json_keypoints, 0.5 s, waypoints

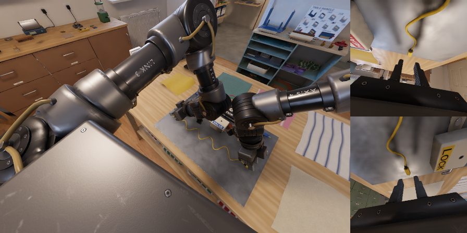R 397 -158 53, -11 -51 -86, 98 -20 0, 28. L 463 263 53, 13 70 -71, -98 19 1, 29. Base. Camera 112 38 560, 51 32 -80, 53 -85 0
{"right": {"points": [410.0, -96.8, 155.8, 373.9, -152.7, 53.1, 420.9, -162.4, 53.1]}, "left": {"points": [447.2, 179.3, 138.1, 438.7, 267.5, 53.5, 487.1, 258.2, 53.2]}, "base": [0.0, 0.0, 0.000]}

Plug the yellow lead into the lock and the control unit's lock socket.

{"right": {"points": [408.3, -93.5, 123.3, 374.3, -150.7, 20.7, 420.7, -158.7, 20.6]}, "left": {"points": [451.7, 180.5, 105.8, 440.6, 268.3, 21.3, 487.5, 261.1, 21.0]}}
